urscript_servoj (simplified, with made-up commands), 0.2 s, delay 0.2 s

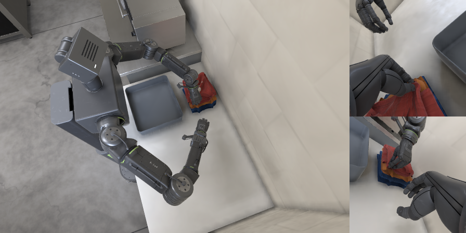R joints 74 55 -113 105 75 -7 -6, 475 -134 133, 14 22 -97, 51 82 26, 29, tips 13 19 104, 18 60 105, 3 60 105, -10 61 102, -23 62 92. L joints 54 29 -79 82 79 -53 -39, 492 49 84, -1 11 -99, -12 99 11, 0, tips 12 -33 105, 15 -44 106, 2 -40 106, -11 -38 102, -23 -40 92. Torso joints 846. Base. Camera 277 -490 1208, 6 39 -92, 96 -27 -5
right: servoj([1.2918, 0.9675, -1.9676, 1.8325, 1.3031, -0.1166, -0.1063])
right: rq_move(164)
right: set_thumb([0.013, 0.019, 0.104])
right: set_index([0.018, 0.060, 0.105])
right: set_middle([0.003, 0.060, 0.105])
right: set_ring([-0.010, 0.061, 0.102])
right: set_little([-0.023, 0.062, 0.092])
left: servoj([0.9398, 0.5112, -1.3769, 1.4251, 1.3778, -0.9241, -0.6779])
left: rq_move(255)
left: set_thumb([0.012, -0.033, 0.105])
left: set_index([0.015, -0.044, 0.106])
left: set_middle([0.002, -0.040, 0.106])
left: set_ring([-0.011, -0.038, 0.102])
left: set_little([-0.023, -0.040, 0.092])
set_torso([0.846])
set_base([0.000, 0.000, 0.0000])

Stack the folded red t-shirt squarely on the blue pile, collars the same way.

right: rq_move(165)
right: set_thumb([0.013, 0.018, 0.104])
right: set_ring([-0.010, 0.060, 0.102])
left: servoj([0.9290, 0.4939, -1.3780, 1.3933, 1.3781, -0.9124, -0.6977])
left: set_thumb([0.015, -0.056, 0.094])
left: set_index([0.016, -0.030, 0.100])
left: set_middle([0.004, -0.032, 0.102])
left: set_ring([-0.011, -0.039, 0.102])
